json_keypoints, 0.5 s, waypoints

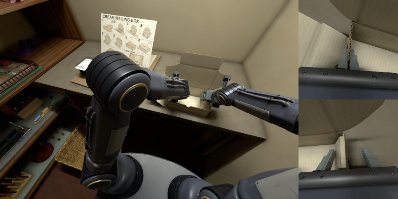R 515 -192 38, 56 0 -83, -1 -100 -1, 66. L 510 15 18, 56 13 -82, 21 -98 -1, 3. Base. Head 16 52. Camera 44 20 546, 59 17 -79, 28 -96 0
{"right": {"points": [447.8, -192.3, 137.4, 515.3, -149.3, 38.2, 514.4, -235.3, 37.5]}, "left": {"points": [442.9, 0.0, 116.8, 512.2, 4.4, 18.2, 507.5, 26.5, 18.5]}, "base": [0.0, 0.0, 0.000], "head": [0.279, 0.907]}

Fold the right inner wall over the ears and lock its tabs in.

{"right": {"points": [447.3, -191.7, 136.2, 514.8, -169.3, 36.8, 514.2, -215.3, 36.7]}, "left": {"points": [442.5, 0.5, 112.3, 512.9, 3.9, 14.4, 507.8, 27.5, 14.6]}, "base": [0.0, -0.1, 0.000]}
